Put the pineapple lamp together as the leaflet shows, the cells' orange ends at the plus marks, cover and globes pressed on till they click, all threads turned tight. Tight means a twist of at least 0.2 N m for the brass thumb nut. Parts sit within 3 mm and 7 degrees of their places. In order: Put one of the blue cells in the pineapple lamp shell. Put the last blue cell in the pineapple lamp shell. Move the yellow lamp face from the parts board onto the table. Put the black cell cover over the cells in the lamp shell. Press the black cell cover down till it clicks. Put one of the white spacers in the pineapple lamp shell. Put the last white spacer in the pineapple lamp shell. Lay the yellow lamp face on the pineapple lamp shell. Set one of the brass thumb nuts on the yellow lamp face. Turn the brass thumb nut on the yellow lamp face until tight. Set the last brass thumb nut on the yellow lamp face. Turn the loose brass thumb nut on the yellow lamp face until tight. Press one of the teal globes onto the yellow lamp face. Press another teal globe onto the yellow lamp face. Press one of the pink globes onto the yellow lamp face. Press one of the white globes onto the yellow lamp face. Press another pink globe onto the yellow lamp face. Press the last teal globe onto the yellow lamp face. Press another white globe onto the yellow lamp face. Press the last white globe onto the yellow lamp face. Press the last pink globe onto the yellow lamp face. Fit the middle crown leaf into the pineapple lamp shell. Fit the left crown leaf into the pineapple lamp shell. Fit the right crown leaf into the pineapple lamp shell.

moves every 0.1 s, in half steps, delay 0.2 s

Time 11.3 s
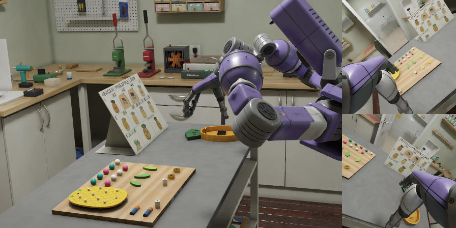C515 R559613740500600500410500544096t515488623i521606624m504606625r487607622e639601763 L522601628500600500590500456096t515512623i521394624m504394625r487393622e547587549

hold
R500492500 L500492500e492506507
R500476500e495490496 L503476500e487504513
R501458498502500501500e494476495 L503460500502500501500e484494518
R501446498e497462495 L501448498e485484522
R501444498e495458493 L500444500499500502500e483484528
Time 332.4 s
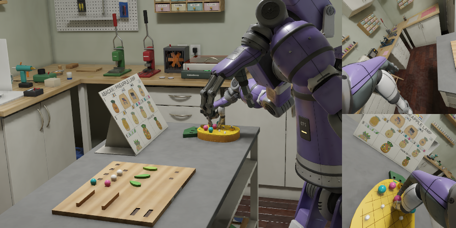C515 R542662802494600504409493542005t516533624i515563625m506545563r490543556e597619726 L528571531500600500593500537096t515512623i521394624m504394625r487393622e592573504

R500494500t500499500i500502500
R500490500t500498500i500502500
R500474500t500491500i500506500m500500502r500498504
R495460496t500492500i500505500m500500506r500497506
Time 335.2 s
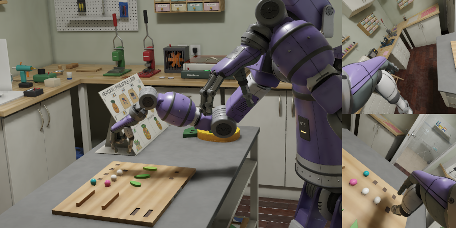C515 R445650693500600500403500524019t515523624i515570625m507544574r490540566e542628698 L528570531500600499593500537096t515512623i521394624m504394625r487393622e592573504

R424522412499494502500
R436534426
R455544447500496500500
R477544471
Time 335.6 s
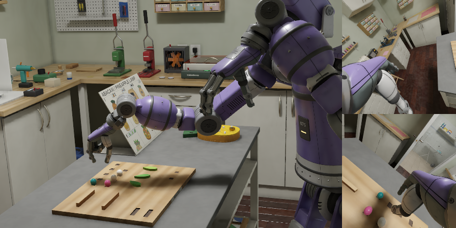C515 R428653674500600500402500520019t515523624i515570625m507544574r490540566e526621683 L528570531500600499593500537096t515512623i521394624m504394625r487393622e592573504

R491532488
hold
hold
hold
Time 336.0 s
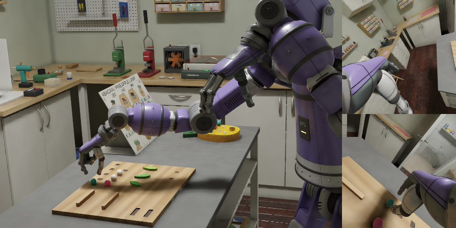C515 R423660669500600501402500519019t515523624i515570625m507544574r490540566e521617676 L528570531500600500593500537096t515512623i521394624m504394625r487393622e592573504

R502514494497500500500
R501528488
R503536490
R501532496
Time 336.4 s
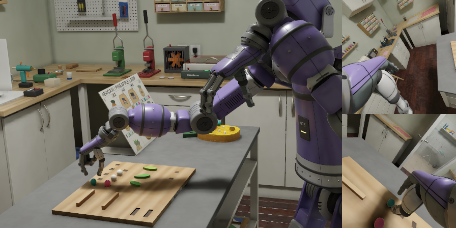C515 R423662668500600500402500519019t515523624i515570625m507544574r490540566e521617676 L528570531500600500593500537096t515512623i521394624m504394625r487393622e592573504

R501520498
R500508500
hold
hold
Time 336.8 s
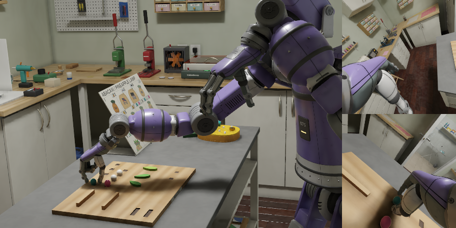C515 R424667667500600499402500519019t515523624i515570625m507544574r490540566e522618675 L528570531500600500593500537096t515512623i521394624m504394625r487393622e592573504

Rt500503500i500498500
Rt500505500i500496500
Ri500496500
Rt500504500i500496500
Rt500504500i500496500
Rt500504500i500496500
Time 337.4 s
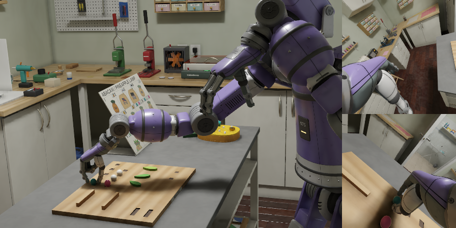C515 R424667667500600499402500519013t515527624i515567625m507544574r490540566e522618675 L528570531500600500593500537096t515512623i521394624m504394625r487393622e592573504

Rt499504500i500496500
Rt500501500i500499500
Rt500506498i501494498m500500499r500500499
Rt501511496i502489496m500500497r500500497
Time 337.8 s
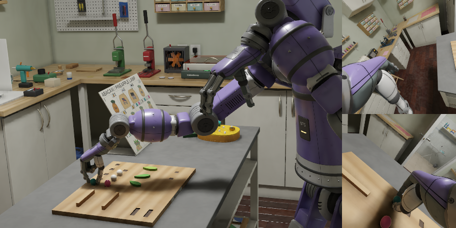C515 R424667667500600499402500519008t515530625i515564626m507544574r490540566e522618675 L528570531500600500593500537096t515512623i521394624m504394625r487393622e592573504

Rt501513496i502487496
Rt501513496m500500497r500500497
Rm500500497r500500497
Rm500500497
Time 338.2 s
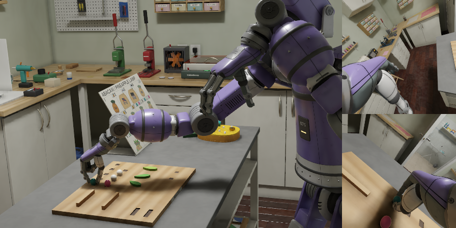C515 R424667667500600499402500519007t515531624i516562625m507544572r490540563e522618675 L528570531500600500593500537096t515512623i521394624m504394625r487393622e592573504

Rm500500497r500501497
R500496500
R500478500m500500497r500501497
R503456502
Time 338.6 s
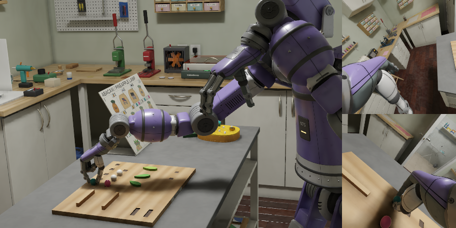C515 R424667667500600499402500519006t515532624i516562625m507544568r490540560e522618675 L528570531500600500593500537096t515512623i521394624m504394625r487393622e592573504

R518436516m500500497r500501498
R538428535500502500500
R563440560500504500500m500501498r500501499
R582464577498504499500
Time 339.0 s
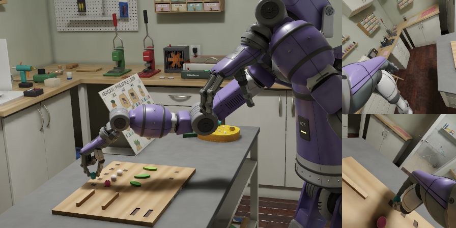C515 R425659668500600499402500519006t515532624i516562625m507544565r490542557e523619677 L528570531500600500593500537096t515512623i521394624m504394625r487393622e592573504

R593484589498504499500
R599492594501506498500
R603498596501506498500
R601500595500506497500
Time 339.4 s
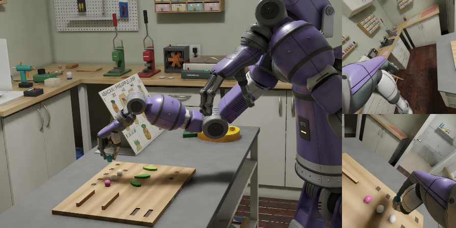C515 R440650682499600499402499521007t515532624i516562625m507545563r490543556e535626690 L528570531500600500593500537096t515512623i521394624m504394625r487393622e592573504

R603502599500506497500
R601502598500506497500
R604502597500506497500
R604502597501506498500
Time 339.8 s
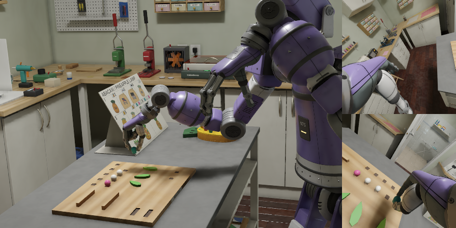C515 R458650699499600499403499525007t515532624i516562625m507545563r490543556e553632703 L528570531500600500593500537096t515512623i521394624m504394625r487393622e592573504

R604502597501506498500e595504524
R601502595498506499500
R603502596498506499500
R603502599501506498500
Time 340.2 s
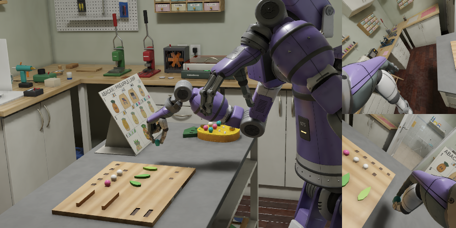C515 R482650721499600500404499529007t515532624i516562625m507545563r490543556e573633711 L528570531500600500593500537096t515512623i521394624m504394625r487393622e592573504

R600500596501506498500
R601500595501506498500
R601502595501508498500
R601502595500508500500
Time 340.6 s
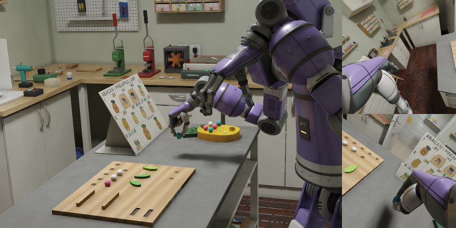C515 R503650740499600499406500533007t515532624i516562625m507545563r490543556e591632713 L528570531500600500593500537096t515512623i521394624m504394625r487393622e592573504

R601502595498506499500
R601502595501506498500e545480505
R596504591501506498500
R593508586500506500500
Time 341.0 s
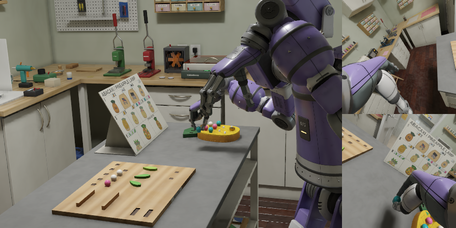C515 R524650760499600499407500537007t515532624i516562625m507545563r490543556e605627714 L528570531500600500593500537096t515512623i521394624m504394625r487393622e592573504

R585514580
R577524571501504498500
R553532549501504498500
R530536526
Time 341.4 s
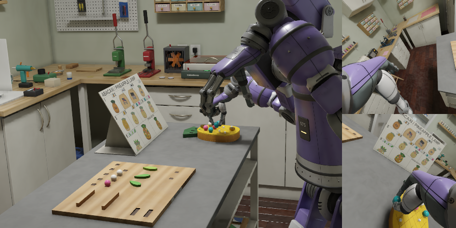C515 R544652778499600499409500541007t515532624i516562625m507545563r490543556e611623715 L528570531500600500593500537096t515512623i521394624m504394625r487393622e592573504

R513526513
hold
hold
hold
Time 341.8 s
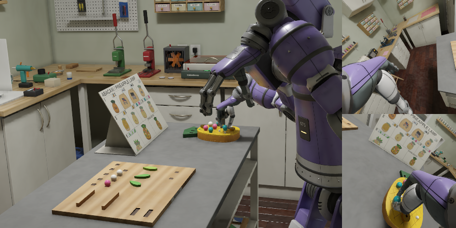C515 R551658785500600499409500542007t515532624i516562625m507545563r490543556e612622716 L528570531500600500593500537096t515512623i521394624m504394625r487393622e592573504

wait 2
R498498499
hold
Rt502512496m500500499r500501500
hold
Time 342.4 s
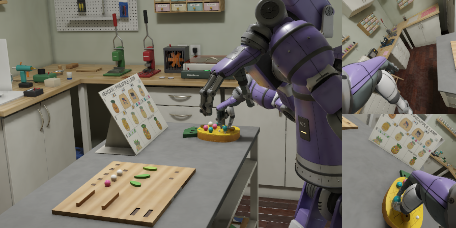C515 R551658785500600499409500542007t515532624i516562625m507545563r490543556e612622716 L528570531500600500593500537096t515512623i521394624m504394625r487393622e592573504

hold
R500502500502500501500
R502504501503500502500
R502508501503500502500
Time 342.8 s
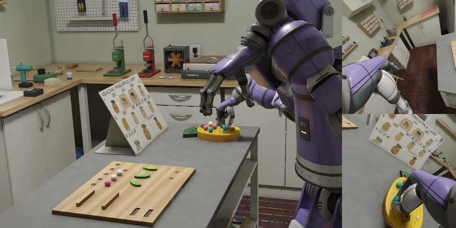C515 R551658785500600499409500542007t516532624i516562625m507545562r490544556e612622716 L528570531500600500593500537096t515512623i521394624m504394625r487393622e592573504

R502508501
R500510500
R500508500
R500508500
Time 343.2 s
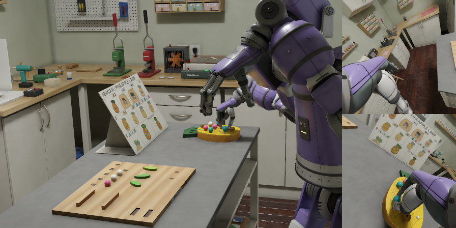C515 R552659785499600501409498542007t516532624i516562625m507545562r490544556e613623715 L528570531500600500593500537096t515512623i521394624m504394625r487393622e592573504

R500508500
R500506500
R500504500
hold
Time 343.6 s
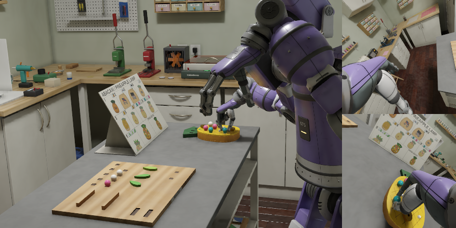C515 R552661785499600501409498542007t516532624i516562625m507545562r490544556e612623714 L528570531500600500593500537096t515512623i521394624m504394625r487393622e592573504

hold
Rt501521493i503479492m500499501r500499501
R500504500t503532486i506468484
Rt503534484i507466482
R500506500t503534484m500501500r500500499
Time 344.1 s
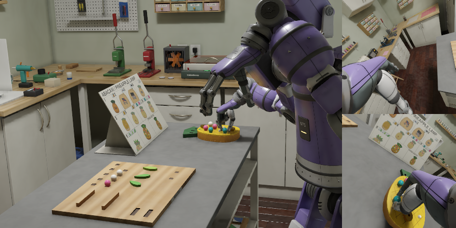C515 R552661785499600501409498542006t516532624i515562625m507545563r490543556e612623714 L528570531500600500593500537096t515512623i521394624m504394625r487393622e592573504

R500510500
R500516500
R500520500
R500524500
R500524500
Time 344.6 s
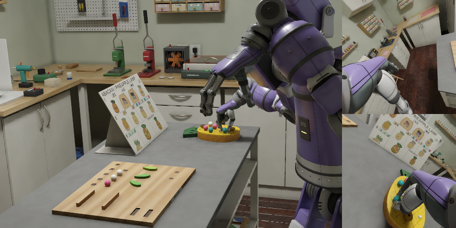C515 R551661785498600502409498542005t516533624i516561625m507545563r490543556e612624714 L528570531500600500593500537096t515512623i521394624m504394625r487393622e592573504

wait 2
R500516500t501519494i503482494
R500510500t500501500i500499500
R500504500t500499500i500501500
R500500500t500499500i500501500
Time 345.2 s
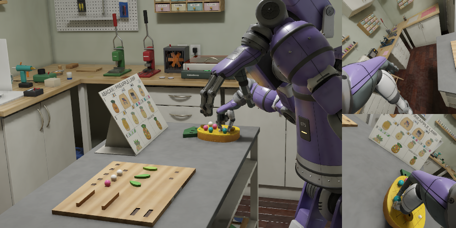C515 R551662785498600502409498542006t516532624i515562625m507545563r490543556e612624714 L528571531500600500593500537096t515512623i521394624m504394625r487393622e592573504

R501496498t500499500i500501500
R501490498t500498500i500502500
R500476500t500493500i500507500m500498503r500499504
R495462496i500507500m499499506r500498506
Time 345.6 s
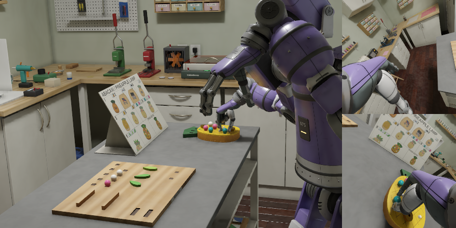C515 R552661785499600501409498542010t516530624i515565625m507545563r490543556e612623714 L528570531500600500593500537096t515512623i521394624m504394625r487393622e592573504

R476456479500498500500t499496500i500504500m499500506r500498507e497500500
R453460456500494500500m500500506r500499505
R431470433500490500500i500499500m500500502r500500504
R416482416500488500500m500500502
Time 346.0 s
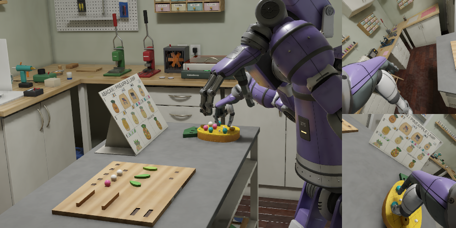C515 R549654782498600501409498541019t515523624i515571625m506544569r490540563e613622715 L528570531500600500593500537096t515512623i521394624m504394625r487393622e592573504

R408494410499488502500m500500502
R407498409497488500500m500500503
R405500404498486499500
R403498403500486500500
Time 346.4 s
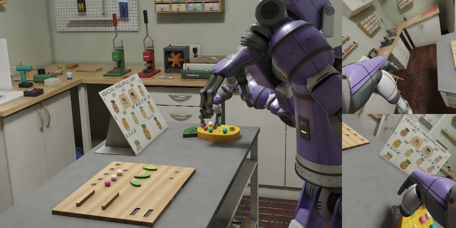C515 R531651765498600501406498534019t515523624i515571625m506544572r490541565e609626713 L528570531500600500593500537096t515512623i521394624m504394625r487393622e592573504

R406500406500488500500m500500501e444522497
R405500407499488502500e437520496
R403500406497488500500e433516498
R405496407500488500500e429510500
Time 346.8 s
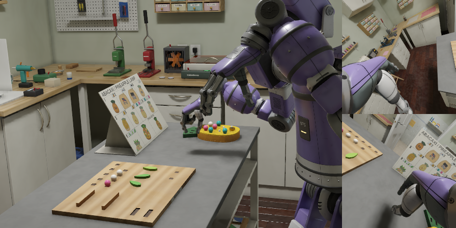C515 R511651745499600501403499525019t515523624i515570625m506544574r490541565e600629713 L528570531500600500593500537096t515512623i521394624m504394625r487393622e592573504

R406500406500486500500
R406500406500486500500
R405500404497486500500
R406500406499488502500
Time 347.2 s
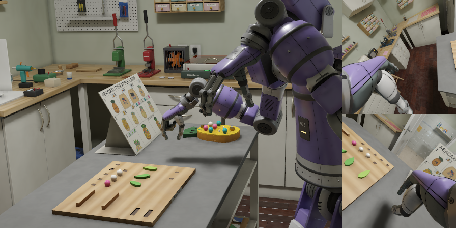C515 R491650726499600501401499516019t515523624i515570625m506544574r490541565e585632713 L528570531500600500593500537096t515512623i521394624m504394625r487393622e592573504

R403500403499488502500
R406500406500488500500
R405500407500486500500
R405500407499486502500
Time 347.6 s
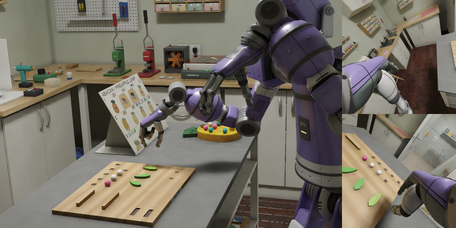C515 R472650707500600500400500507019t515523624i515570625m506544574r490541565e567632711 L528570531500600499593500537096t515512623i521394624m504394625r487393622e592573504

R410504411499488502500e414488445
R416510413499488502500
R422524421499488502500
R435536434499492502500
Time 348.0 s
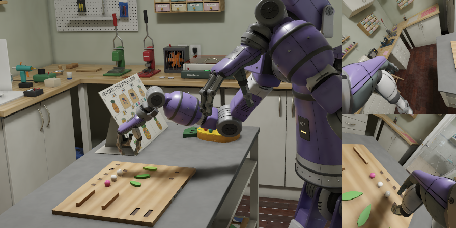C515 R452651688500600500400500499019t515523624i515570625m506544574r490541565e547629703 L528570531500600499593500537096t515512623i521394624m504394625r487393622e592573504

R456542455499494502500
R477542474
R492528491
hold
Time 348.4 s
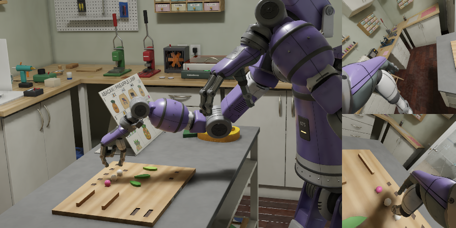C515 R441658677500600500400500493019t515523624i515570625m506544574r490541566e536626693 L528570531500600500593500537096t515512623i521394624m504394625r487393622e592573504

R500502500
hold
hold
hold
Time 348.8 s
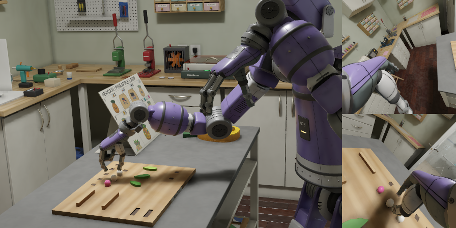C515 R440660676500600500400500493019t515523624i515570625m506544574r490541566e536627691 L528570531500600500593500537096t515512623i521394624m504394625r487393622e592573504

R502512494
R504526488501498498500
R503534490
R501532496
R500520500
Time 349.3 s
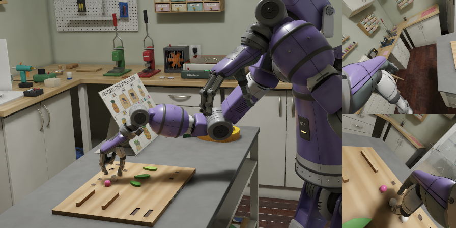C515 R441663674500600500400500492019t515523624i515570625m506544574r490541566e537628690 L528570531500600500593500537096t515512623i521394624m504394625r487393622e592573504

hold
R500500500
hold
Rt500502500i500498500
Rt500504500i500496500
Rt500504500
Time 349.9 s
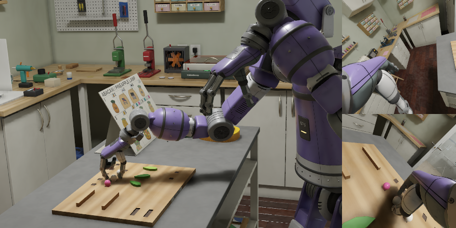C515 R441667674500600500400500492018t515523624i515570625m506544574r490541566e537628690 L528570531500600500593500537096t515512623i521394624m504394625r487393622e592573504

Rt500504500i500496500
Rt500503500i500496500
Rt500503500i500496500
Rt500503500i500496500
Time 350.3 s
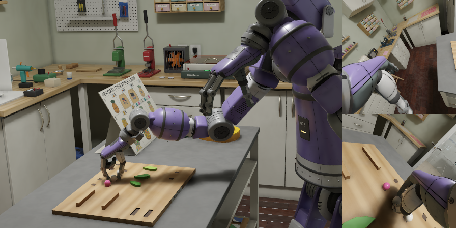C515 R441667674500600500400500492011t515528624i515566625m506544574r490541566e537628690 L528570531500600500593500537096t515512623i521394624m504394625r487393622e592573504

Rt500504500i500496500
Rt500502499i500497499
Rt500507498i501492498m500500498r500500499
Rt501512496i502488496m500500497r500500497
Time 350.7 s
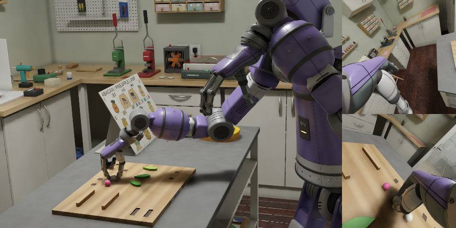C515 R441667674500600500400500492008t515530624i515563626m506544574r490541566e537628690 L528570531500600500593500537096t515512623i521394624m504394625r487393622e592573504

Rt501513496i502488496m500500497
Rt502513496i502488496m500500497r500500497
Rm500500497r500500497
Rm500500497
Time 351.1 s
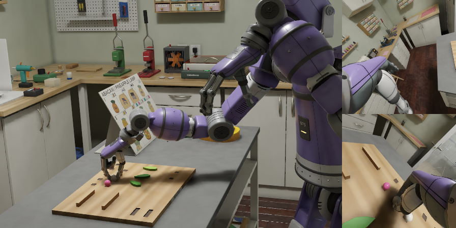C515 R441667674500600500400500492006t515531624i516562625m507544571r490541563e537628690 L528570531500600500593500537096t515512623i521394624m504394625r487393622e592573504

Rm500500497r500501497
hold
R500496500m500500497r500501497
R500478500
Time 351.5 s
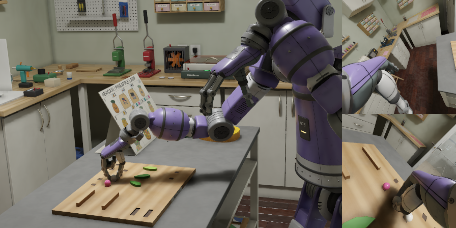C515 R441667674500600500400500492006t515531624i516562625m507544567r490541559e537628690 L528570531500600500593500537096t515512623i521394624m504394625r487393622e592573504

R503454502m500500497r500501498
R518434519500502500500
R536428541500506500500
R559442567498508499500m500501499
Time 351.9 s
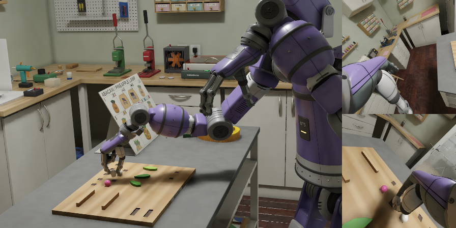C515 R441661675500600500400500492006t515531624i516562625m507544564r490542556e537628690 L528570531500600500593500537096t515512623i521394624m504394625r487393622e592573504

R579462588498510499500
R590484599498510499500
R594494604501512498500
R595500606501512498500e592512547
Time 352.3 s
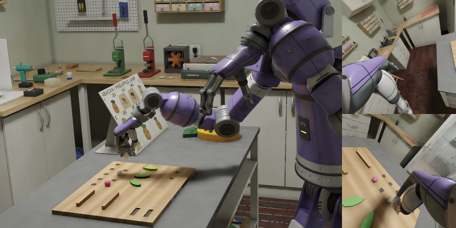C515 R452651686500600500400500497007t515531624i516562625m507545563r490543556e545628701 L528570531500600500593500537096t515512623i521394624m504394625r487393622e592573504

R595502606501512498500e591510536
R597502607500512497500
R598502608500512497500
R597502607501512498500
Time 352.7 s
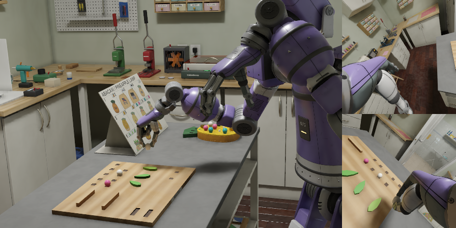C515 R473650710499600500400499506007t515531624i516562625m507545563r490543556e563631711 L528570531500600500593500537096t515512623i521394624m504394625r487393622e592573504

R597502610501512498500
R595500608501512498500
R594502604498512499500
R594502604498512499500
